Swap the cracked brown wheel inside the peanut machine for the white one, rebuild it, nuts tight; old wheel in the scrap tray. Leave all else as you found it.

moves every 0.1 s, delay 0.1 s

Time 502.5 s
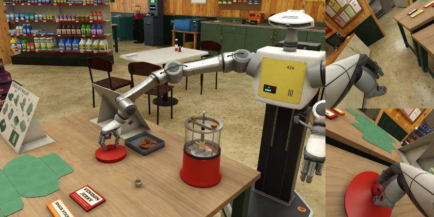C522 R425682573500600500405500469032t514525634i526573635m507573635r489543569e512594629 L624644455500600500550500587030t515473634i525427635m507426635r489456571e722564468

R502490500t501518496r500500497
R502480500t501519496r500500497
R506466499t502522494i498489497m499491497r500501497
R512456496499499500500t502524493i498487496m499490496r500501497
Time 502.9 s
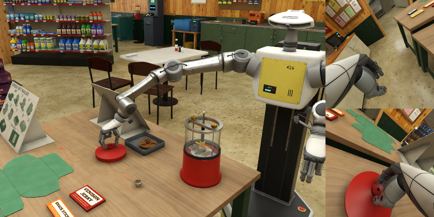C522 R425677573500600500405500469032t514525634i526573635m507573635r489543565e511588631 L624644455500600500550500587030t515473634i525427635m507426635r489456571e722564468

R523453492500497500500t502527492i498486496m499488496r500501497e498455511 Le499501499
R533456488500496500500t502527492r500501497
R538457485500496499500t502526492
R539458485500496499500t502526492r500501499
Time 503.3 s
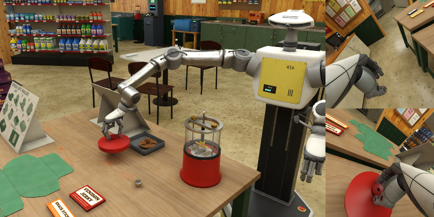C522 R435660569499600499406498466031t514525634i525573635m506573635r489545561e511568638 L624644455500600500550500587030t515473634i525427635m507426635r489456571e722564468

R539458486501495499500t502526492r500502499
R539459486501495499500t502526492
R539458485500495499500t502526492
R540459485500495499500t501526492
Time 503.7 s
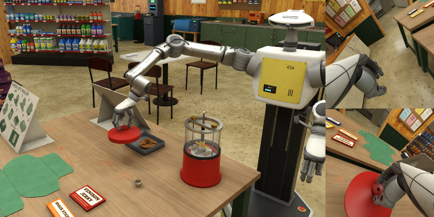C522 R448646564499600500408499461031t514525634i525573635m506573635r489547560e513558642 L624644455500600500550500587030t515473634i525427635m507426635r489456571e722564468

R539458485501495499500t501526492
R539459485501496499500t501526492e507477502
R539459485500496499500t501526492
R539459485500495499500t501526492
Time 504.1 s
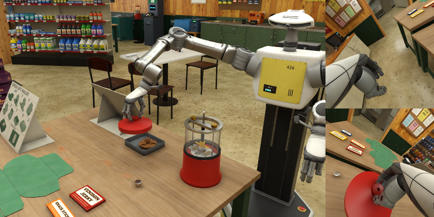C522 R465629557499600499411499454031t514525634i525573635m506573635r489547560e517546647 L624644455500600500550500587030t515473634i525427635m507426635r489456571e722564468

R539458485501495499500t501526492
R539458485501495499500t501526492
R539459485500495499500t501526492
R539460485500495500500t501526492
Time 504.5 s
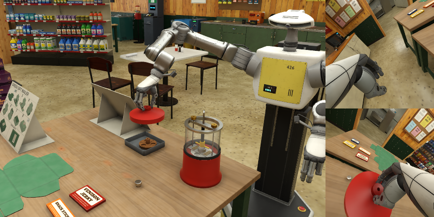C522 R480613551499600500414499448031t514525634i525573635m506573635r489547560e520540649 L624644455500600500550500587030t515473634i525427635m507426635r489456571e722564468

R541461484500495500500t501526492
R543464483501495499500t501526492e506483488
R547471482501495499500t501526492e506483484
R549479481500495500500t501526492e505485481
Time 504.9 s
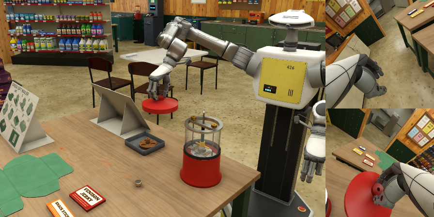C522 R497598545500600500418499443031t514525634i525573635m506573635r489547560e522533646 L624644455500600500550500587030t515473634i525427635m507426635r489456571e722564468

R551488480500495500500t500526492e504487478
R552494480500495499500t500526492e504488475
R553496480500495499500t500526492e505488471
R553498481500496500500t500526492e506488469
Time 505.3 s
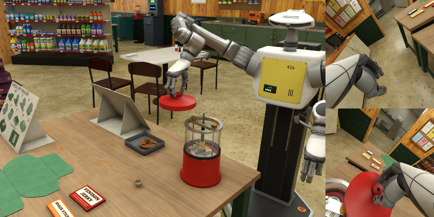C522 R517594536500600499422499437031t514525634i525573635m506573635r489547560e524528637 L624644455500600500550500587030t515473634i525427635m507426635r489456571e722564468

R550498482500496500500t500526492e507489468
R546499483500496500500t500526492e508491469
R535498488500496499500t500526492e507493475
R523498493t500526492
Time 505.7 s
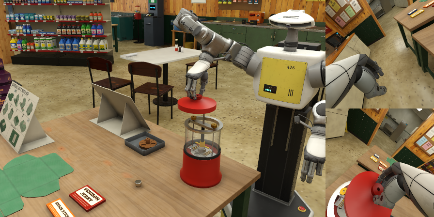C522 R537594528499600500426499433031t514525634i525573635m506573635r489547560e527523626 L624644455500600500550500587030t515473634i525427635m507426635r489456571e722564468

R511498497t500526492
Rt500526492
R500499502500500500500t500526492
R500498502t500526492
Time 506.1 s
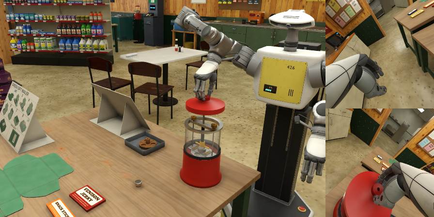C522 R541594527500600500427500432031t514525634i526573635m506573635r489547560e528523624 L624644455500600500550500587030t515473634i525427635m507426635r489456571e722564468

Rt499526492
Rt499526492
Rt499526492
Rt499526492
Rt499526492
Rt499526492
R500499502t499526492m500489496
R499500502t499526492
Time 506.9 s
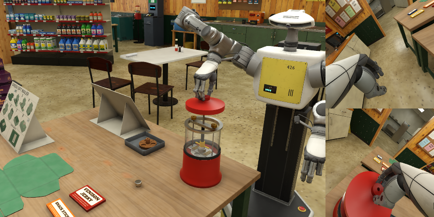C522 R541594527500600500427500432031t514525634i526573635m506573635r489547560e528523624 L624644455500600500550500587030t515473634i525427635m507426635r489456571e722564468

Rt499526492
Rt499526492
Rt499526492
R501498502t499526492
R501501502t499526492
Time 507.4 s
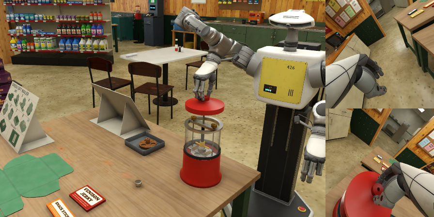C522 R541595527500600500427500432031t514525634i526573635m506573635r489547560e528523624 L624644455500600500550500587030t515473634i525427635m507426635r489456571e722564468

R501507502t499526492
R501514502t498526492
R501517502500500501500t498526492
R501517501t498526492
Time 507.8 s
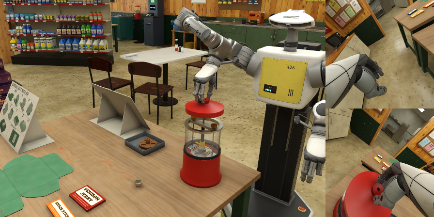C522 R541600527499600500427500432031t514525634i526573635m506573635r489547560e527524623 L624644455500600500550500587030t515473634i525427635m507426635r489456571e722564468

R501513501t498526492
R501508502t498526492
Rt498526492
Rt498526492
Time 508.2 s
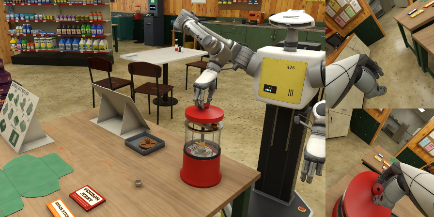C522 R541604527499600500427499432031t514525634i526573635m506573635r489547560e526526621 L624644455500600500550500587030t515473634i525427635m507426635r489456571e722564468

R500498501t498526492
Rt498526492
Rt498526492
R501499501t498526492
R501501501t498526492
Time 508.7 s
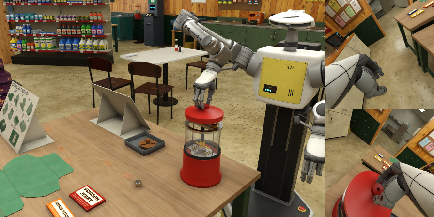C522 R541604527499600500427499432031t514525634i526573635m506573635r489547560e526526621 L624644455500600500550500587030t515473634i525427635m507426635r489456571e722564468

R501503501t498526492
R500504501t498526492
R500504502t498526492
R500504502t498526492
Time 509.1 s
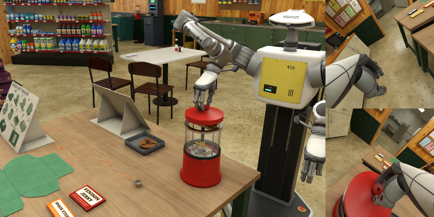C522 R541606527499600500427499432031t514525634i526573635m506573635r489547560e526527620 L624644455500600500550500587030t515473634i525427635m507426635r489456571e722564468

R501504501t497526492
R501504501t497526492
R501503501t497526492
R500503502t497526492
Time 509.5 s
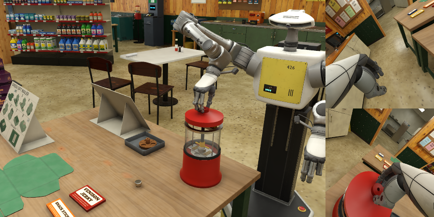C522 R541609527499600500427499432031t514525634i526573635m506573635r489547560e525528620 L624644455500600500550500587030t515473634i525427635m507426635r489456571e722564468

R500504502t497526492
R500504502t497526492
R501504501t497526492
R501504501t497526492m500489496
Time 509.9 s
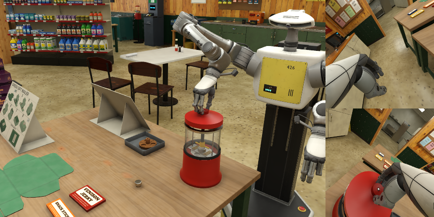C522 R541611527499600500427499432031t514525634i526573635m506573635r489547560e525528619 L624644455500600500550500587030t515473634i525427635m507426635r489456571e722564468

R501505501t497526492
R501504501t497526492
R501504501t497526492e501500496
Rt497526492
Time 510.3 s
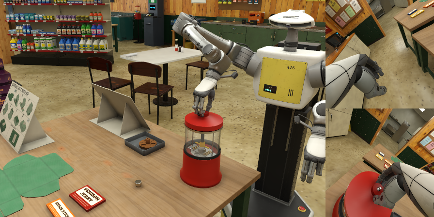C522 R541613527499600500427499432031t514525634i526573635m507573635r489547560e525529618 L624644455500600500550500587030t515473634i525427635m507426635r489456571e722564468

Rt497526492
R500499502t497526492
Rt497526492
Rt497526491
Rt497526491
Rt498514497i499493498m500494498
Rt500500501i500500501m500499500
Ri500501500m500501500
Rt500499500
R501500501i500501499m500501499
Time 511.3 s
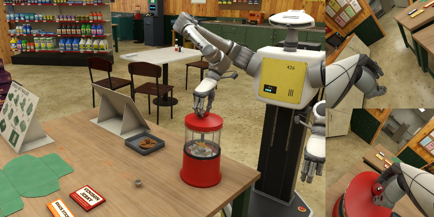C522 R541613527499600500427499432036t514523634i526575636m507575635r489547560e525529618 L624644455500600500550500587030t515473634i525427635m507426635r489456571e722564468

Rt500499500m500501500
Rt499496500i500505500m500505500r500500501
Rt499492499i500509500m500510500r500498505
Rt499492500i500510500m500511500
Rt499495500m500507500r500499506
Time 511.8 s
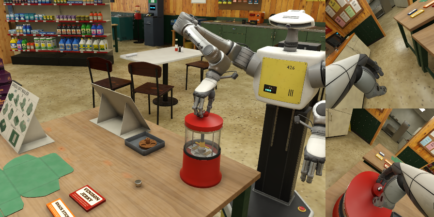C522 R541613527499600500427499432044t513519634i526580635m507580635r489547561e525529618 L624644455500600500550500587030t515473634i525427635m507426635r489456571e722564468

Rr500499506
Rr500499505
R500494502r500498504
R500484502t500501500r500499502
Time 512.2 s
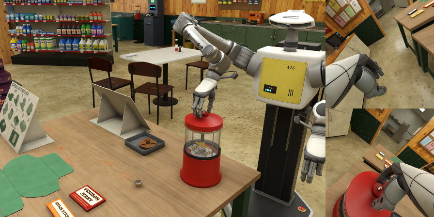C522 R541613527499600500427499432056t513514634i526586635m507586635r489544570e525529618 L624644455500600500550500587030t515473634i525427635m507426635r489456571e722564468

R500476501
R501475501
R500482501
R500491501
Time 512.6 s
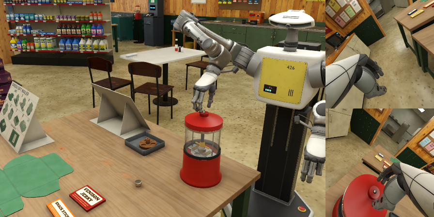C522 R541605527499600500427499432055t513515634i526586635m507586635r489543571e526526621 L624644455500600500550500587030t515473634i525427635m507426635r489456571e722564468

hold
hold
hold
Rt500499500i500502500m500499500
Rt499494501i498508502m499490497
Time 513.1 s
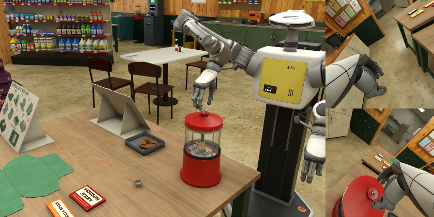C522 R541604527499600500427499432055t513515634i526587635m507586635r489543571e526526621 L624644455500600500550500587030t515473634i525427635m507426635r489456571e722564468

Rt497485501i494517501m498469477
Rt497479500i492519500m499463457
Rt497481498i493517497m501476457
Rm501490472
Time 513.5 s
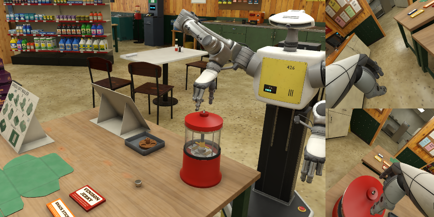C522 R541604527499600500427499432065t510497635i519606636m506551602r489543571e526526621 L624644455500600500550500587030t515473634i525427635m507426635r489456571e722564468

Rm501499487
Rm501499493
hold
R495499500t501505501i500499500
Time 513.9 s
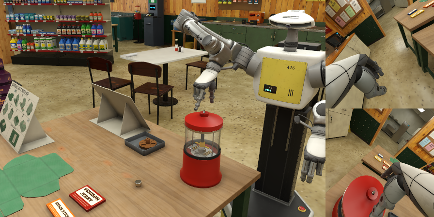C522 R541604527499600500427499432072t509490633i517608635m507547581r489543571e526526621 L624644455500600500550500587030t515473634i525427635m507426635r489456571e722564468

R485499497500501500500t501509501i499495500
R472499493500502500500t502511501i500493500
R460499490500503500500t502511500i500495499
R453499488500504500500t502510500i500497498e495509497
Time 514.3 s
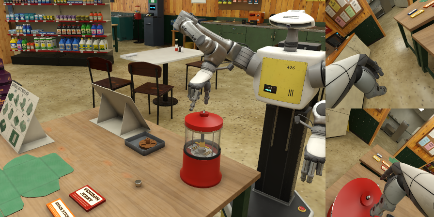C522 R531604524499600500425500434055t511502634i517599637m507547581r489543571e525528622 L624644455500600500550500587030t515473634i525427635m507426635r489456571e722564468

R449499487499504500500t502510500i500496499e495510495
R450504487499504500500t502510500i500493500e495513491
R451511487499505500500t502510500i500490500
R455521488500505501500t502509500i500489500
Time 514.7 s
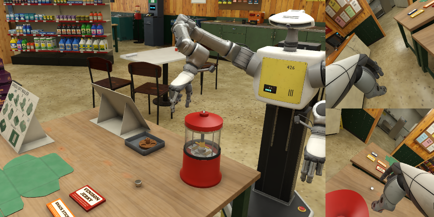C522 R512605519500600501422501438042t512512634i517593636m507547581r489543571e523531621 L624644455500600500550500587030t515473634i525427635m507426635r489456571e722564468

R461531490499505501500t500502500i499490500
R468540492499504501500t500501500i500496500
R472544494499504501500t500501500i500496500
R475546494499504501500t500501500
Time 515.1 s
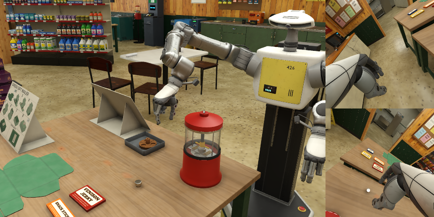C522 R495621515500600501417501443031t513518634i516583636m507547581r489543571e520543613 L624644455500600500550500587030t515473634i525427635m507426635r489456571e722564468

R476547494499505501500t501503500
R476547494499505500500i500495499m500500499
R476547494499504500500t501509499i501490498m500500497r500500498e498532477
R476547494499504501500t500501500i500501500m499500500r500500501
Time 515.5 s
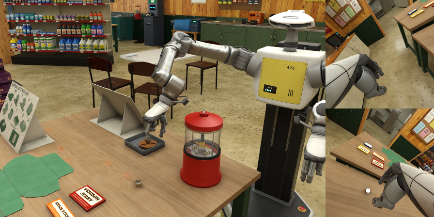C522 R485640512501600501414501449024t514522634i517577635m507547579r489543571e518555605 L624644455500600500550500587030t515473634i525427635m507426635r489456571e722564468

R476547494499504501500r500500501
R476547494499504501500i499506501m500500502r500500501
R476547494499504501500
R480546494499504501500
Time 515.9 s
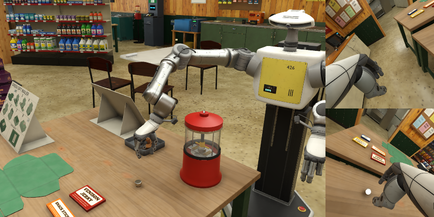C522 R475659509501600501411501454027t514521634i516581636m507547580r489543572e519570597 L624644455500600500550500587030t515473634i525427635m507426635r489456571e722564468

R486545496499503501500
R492539498
R497528500
R500516500
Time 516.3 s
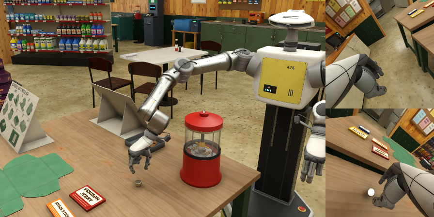C522 R470675507501600500410501456027t514521634i516581636m507547580r489543571e521583591 L624644455500600500550500587030t515473634i525427635m507426635r489456571e722564468

hold
hold
R501499501
hold
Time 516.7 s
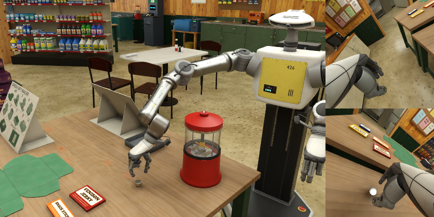C522 R470677507500600500410500456027t514521634i516581636m507547580r489543571e521585591 L624644455500600500550500587030t515473634i525427635m507426635r489456571e722564468

hold
R498507499500501500500
R495515498
R495521498
R497521499
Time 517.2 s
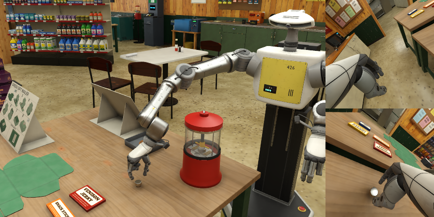C522 R468682506501600500410501457027t514521634i516581636m507547580r489543571e523591588 L624644455500600500550500587030t515473634i525427635m507426635r489456571e722564468

R500518501
R501512501
R502505501
hold
